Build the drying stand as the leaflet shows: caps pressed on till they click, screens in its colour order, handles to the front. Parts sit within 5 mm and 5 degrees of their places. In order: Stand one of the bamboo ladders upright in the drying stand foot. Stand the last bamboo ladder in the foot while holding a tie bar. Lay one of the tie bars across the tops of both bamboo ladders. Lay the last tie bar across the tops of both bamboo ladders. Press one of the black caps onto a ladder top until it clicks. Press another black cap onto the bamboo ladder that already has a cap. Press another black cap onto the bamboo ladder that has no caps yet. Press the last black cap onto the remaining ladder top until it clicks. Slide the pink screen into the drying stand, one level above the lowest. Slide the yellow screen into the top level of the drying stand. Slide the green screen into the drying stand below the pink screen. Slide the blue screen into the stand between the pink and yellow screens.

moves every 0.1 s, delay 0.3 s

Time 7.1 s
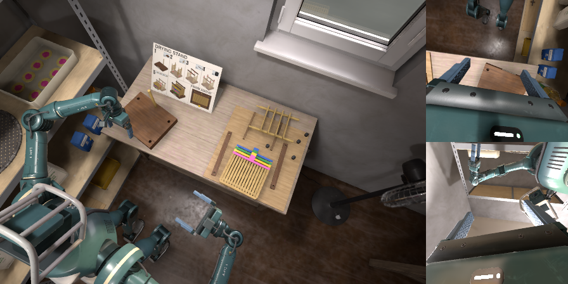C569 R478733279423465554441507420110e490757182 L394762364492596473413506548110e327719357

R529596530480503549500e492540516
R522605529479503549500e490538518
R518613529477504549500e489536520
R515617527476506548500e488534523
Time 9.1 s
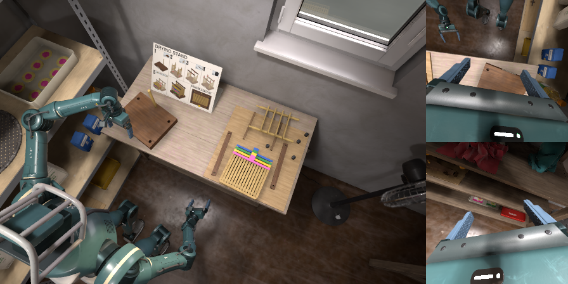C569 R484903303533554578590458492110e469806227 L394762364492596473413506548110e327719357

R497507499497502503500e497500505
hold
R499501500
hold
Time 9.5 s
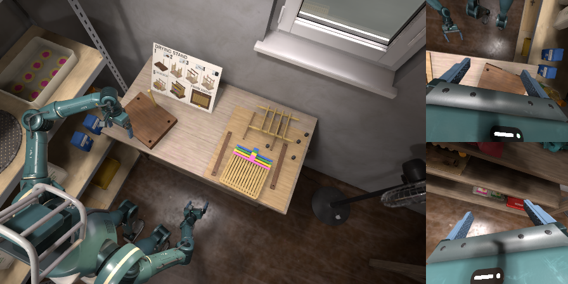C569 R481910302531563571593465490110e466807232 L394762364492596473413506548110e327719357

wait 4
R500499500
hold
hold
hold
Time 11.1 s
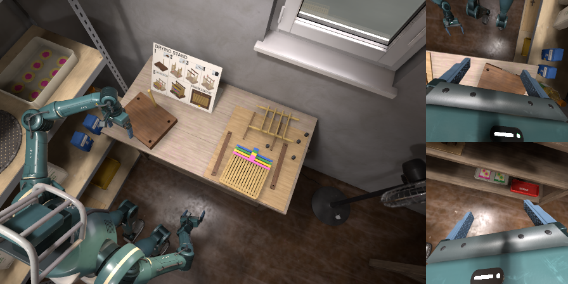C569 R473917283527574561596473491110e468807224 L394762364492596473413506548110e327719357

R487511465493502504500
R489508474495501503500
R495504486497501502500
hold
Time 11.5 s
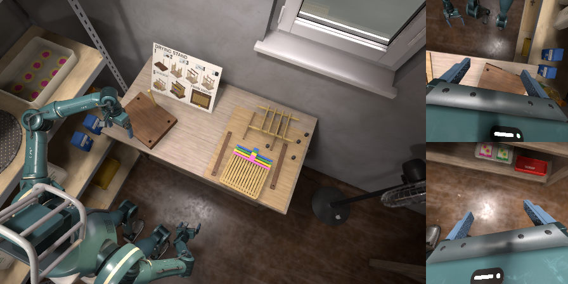C569 R466923265523583552597479490110e468807218 L394762364492596473413506548110e327719357

hold
R500500501
hold
B504498496
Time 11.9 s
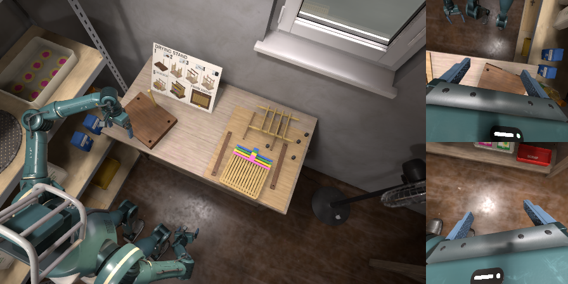C569 R465924262522584549598481490110e468807217 L394762364492596473413506548110e327719357

B510495489
B518490481
B526486474
B533482467
B539478460
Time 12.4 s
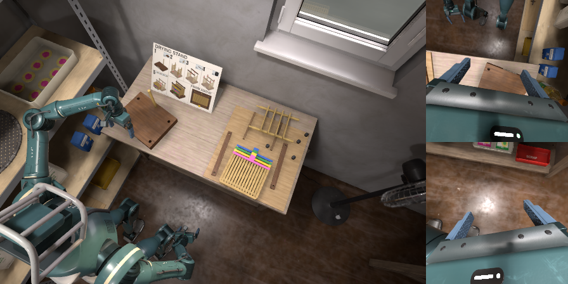C569 R468924261523584549597481488110e471807216 L399762364492596473414507550110e334719360

B544475453
B549472448
B554469443
B558466438
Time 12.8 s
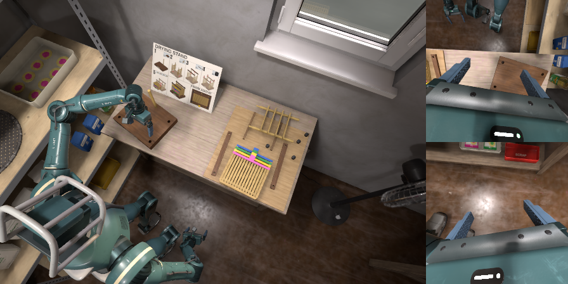C569 R484924258528584546596481478110e484807212 L426762368489596474419507558110e364719370

B561464435
B562463434
B564462433
B563462433
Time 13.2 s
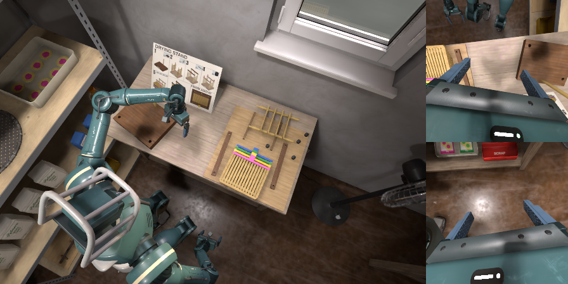C569 R506924250534584542591481464110e497807206 L465762367485596476428507570110e399719378

B562463433
B561464435
B559466438
B556467440
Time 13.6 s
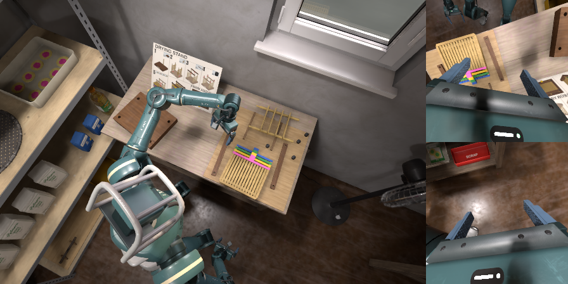C569 R537924233542584533581481445110e520807190 L522762356480596480445506583110e466719380

B551470445
B547473450
B541477457
B536480463
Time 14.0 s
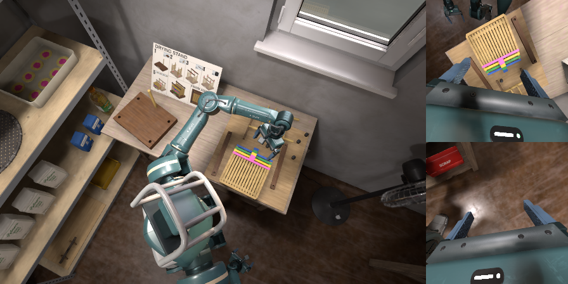C569 R556925216547584526572481433110e531807178 L561762340477596483459506591110e503719375

B529484470
B522488477
B514493485
B507497493
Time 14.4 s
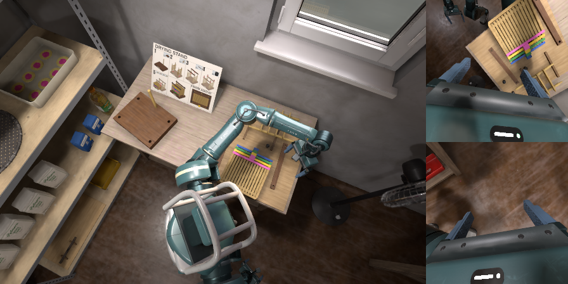C569 R571924199550584519562481424110e542807164 L594762321475596487472506596110e544719362

hold
hold
hold
hold
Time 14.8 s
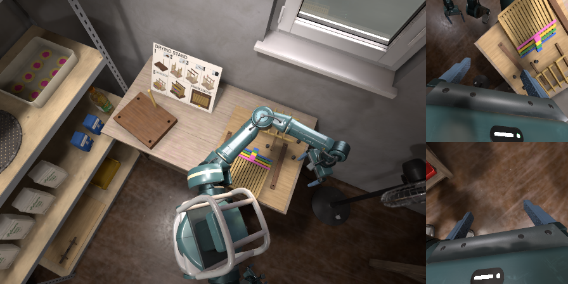C569 R574924194551584517559481421110e543807161 L602762315474596488476506597110e551719359

L501505506501492501460
L501511512502484502460
L501514515503481502460
L501514515503480502460
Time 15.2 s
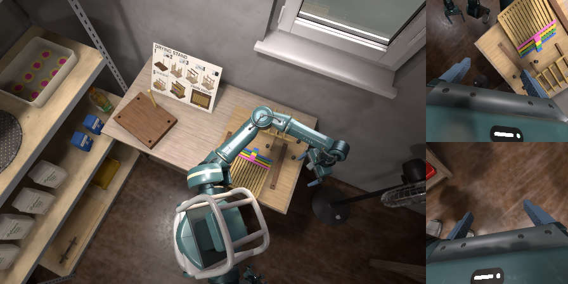C569 R574924194551584517559481421110e543807161 L601762315475596487475506597110e550719360

L501513515503480502460
L502512515502480502460
L502512515503480502465
L501512515503480503500
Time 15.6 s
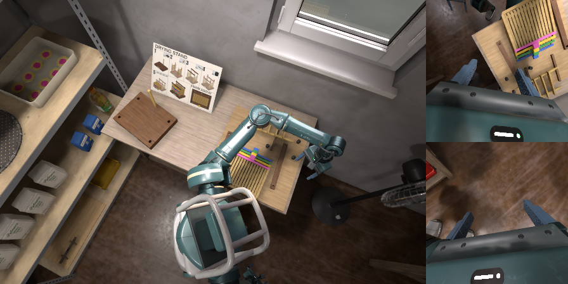C569 R574924194551584517559481421110e543807161 L602767321476596484449501586075e548722364

L501512515503481503500e493501506
L502512515503481502500
L502511515503480502500
L501511515503480503500
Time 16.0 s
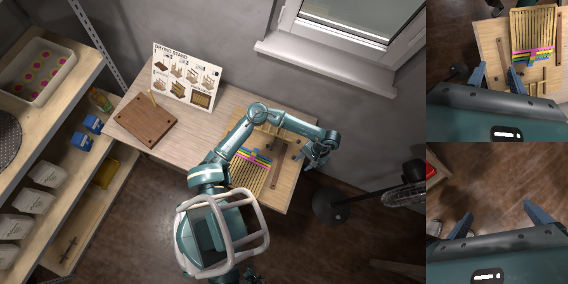C569 R574924194551584517559481421110e543807161 L602772327477595481427496568039e545724367

L502510515503480503500
L502510515503480502500
L502509515503480502500
L501509515502480503500
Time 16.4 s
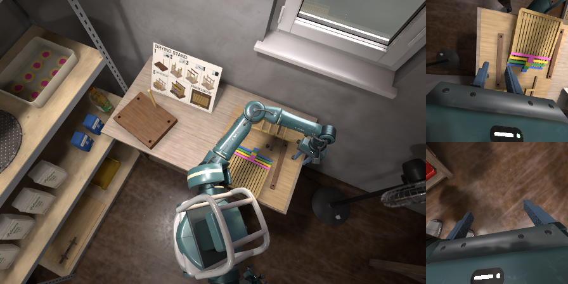C569 R574924194551584517559481421110e543807161 L603777334479595479411491545036e543725369

L502508515502481503500
L502508515503481503500
L502507515503480503500e495499503
L501507515503480503500
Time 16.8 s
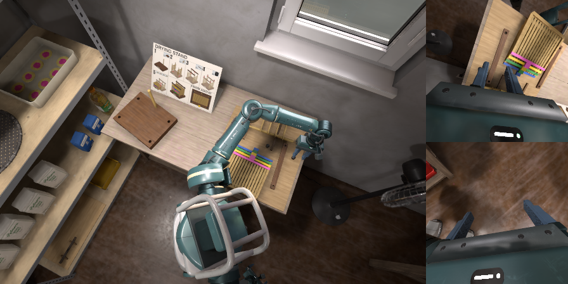C569 R574924194551584517559481421110e543807161 L604781340482595476402486517036e541727371

L501506515503480503500
L502506515503481503500
L502506515503481503500
L502505515503480503500
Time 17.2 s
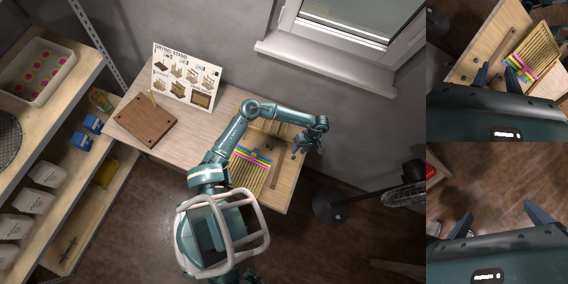C569 R574924194551584517559481421110e543807161 L605784346485596475402481488036e539727373

L502504515503480503500
L502503515502480503500
L501503515502480503500
L501503515503481503500
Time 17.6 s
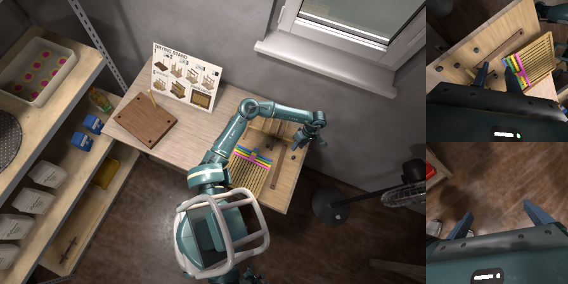C569 R574924194551584517559481421110e543807161 L605786353487596475411478460036e537728374

L501502515503481504500e499498500
L502501515502481504500e499497499
L501502515502480503500
L500503516503480503500
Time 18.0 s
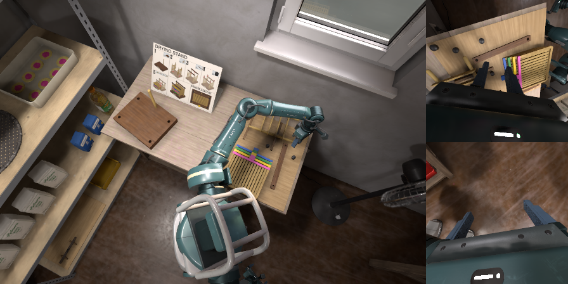C569 R574924194551584517559481421110e543807161 L606787358490596475425476439036e536728375

L499503517503480504500
L498503517503480504500
L497505517502480504500
L497505517502481503500
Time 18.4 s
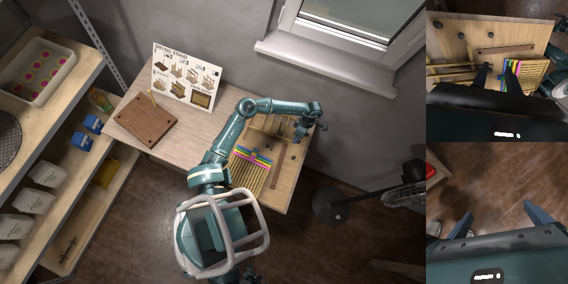C569 R574924194551584517559481421110e543807161 L606788365492597476449475417036e536728375

L497505517503481503500
L497505517503481503500e496506504
L497505518503480504500
L495506518502480504500
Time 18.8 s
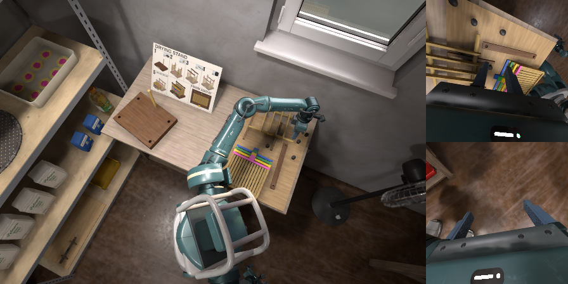C569 R574924194551584517559481421110e543807161 L605790372493597476473475407036e534729376

L495506518502480503500
L494507518503481503500
L494507519503481504500
L494507519503480504500
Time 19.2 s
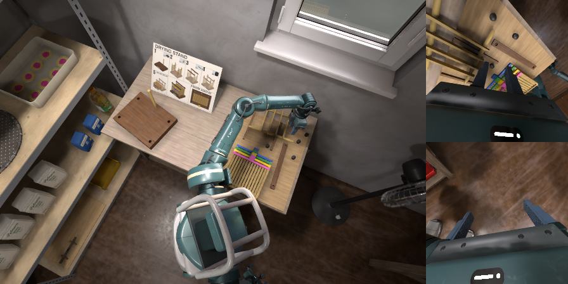C569 R574924194551584517559481421110e543807161 L603792380495597478505479402036e532731378

L494508519502480503500e495506503
L493508519502481503500e495506503
L493508519503481504500e497506502
L493508519503480504500e498503501
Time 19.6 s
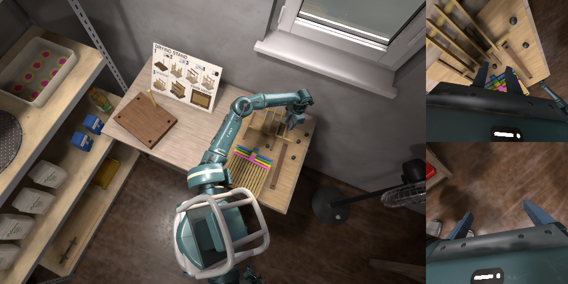C569 R574924194551584517559481421110e543807161 L601795388496598481534483407036e531733378

L492509520503480503500e497503502
L491508520503480503500
L491508520503481503500
L491509520503481504500
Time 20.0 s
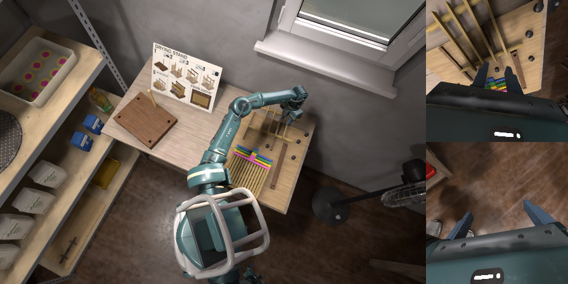C569 R574924194551584517559481421110e543807161 L598799396496598483559489420036e530734379

L491510520502481504500
L491511519502481503500e499509501
L490518518503481503500e499512502
L490526515503483503500
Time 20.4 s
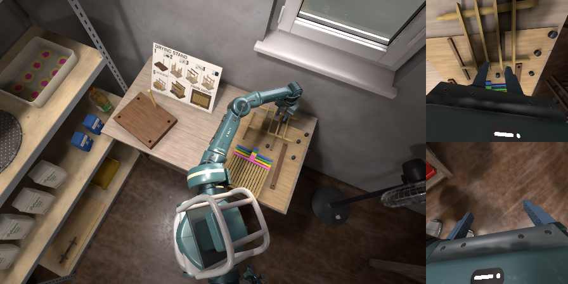C569 R574924194551584517559481421110e543807161 L594802404496599486580495440036e530736380

L494529508501489502500
L497527501
L499518499
L499509499
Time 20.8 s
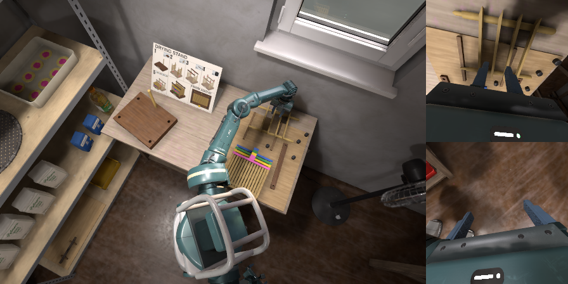C569 R574924194551584517559481421110e543807161 L590811411495599488592500462036e530742380

hold
hold
hold
L500510499501500500500
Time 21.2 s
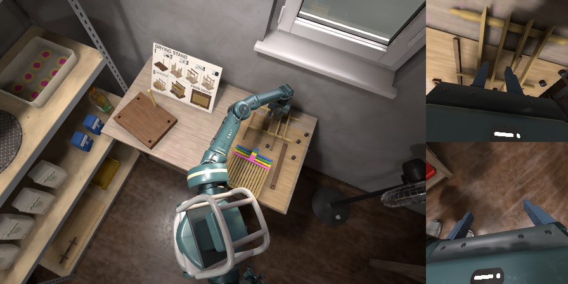C569 R574924194551584517559481421110e543807161 L589817411495599487593500463036e530744380

L500521497501499499500
L500527496
L499525497
L499523497
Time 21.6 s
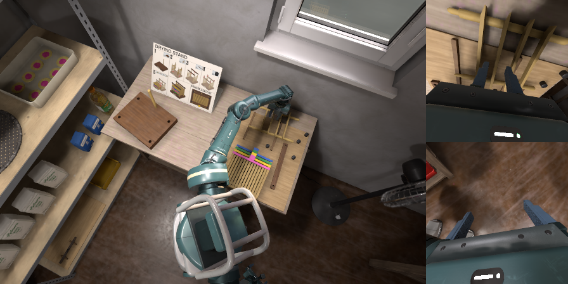C569 R574924194551584517559481421110e543807161 L589821410495599488593500463036e530745380

L499519498
L500511499
hold
hold
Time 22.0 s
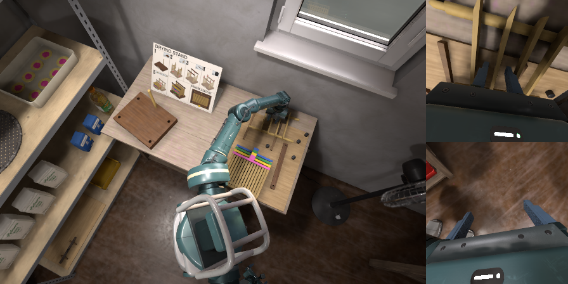C569 R574924194551584517559481421110e543807161 L589831409496599488593500464036e532749379

L500500500500500500464
hold
hold
hold
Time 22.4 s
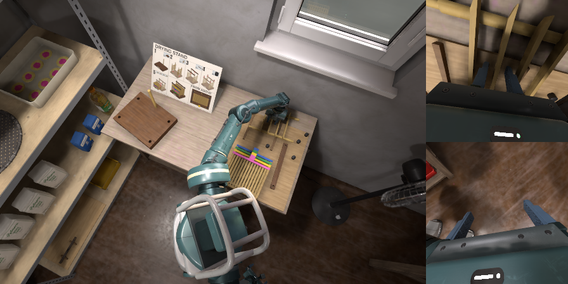C569 R574924194551584517559481421110e543807161 L589832409496599488593500464034e532750379

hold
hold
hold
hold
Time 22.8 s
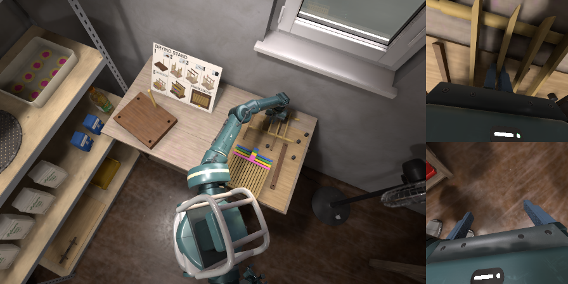C569 R574924194551584517559481421110e543807161 L589832409496599488593500464008e532750379

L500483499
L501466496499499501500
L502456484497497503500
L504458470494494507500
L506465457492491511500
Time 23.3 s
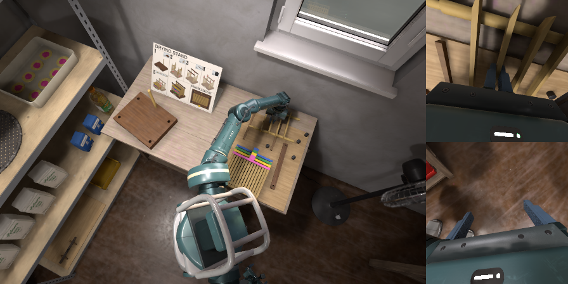C569 R574924194551584517559481421110e543807161 L589825408495599488593500464009e530746380

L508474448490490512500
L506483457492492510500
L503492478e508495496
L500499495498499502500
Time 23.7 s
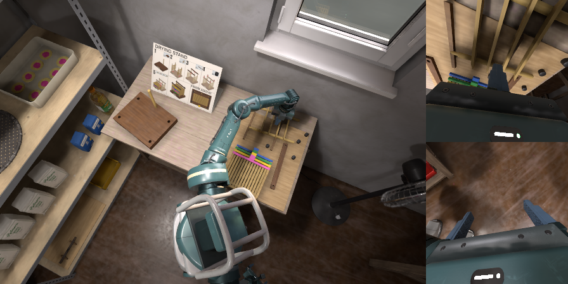C569 R574924194551584517559481421110e543807161 L592811392485596477596509475000e531741379

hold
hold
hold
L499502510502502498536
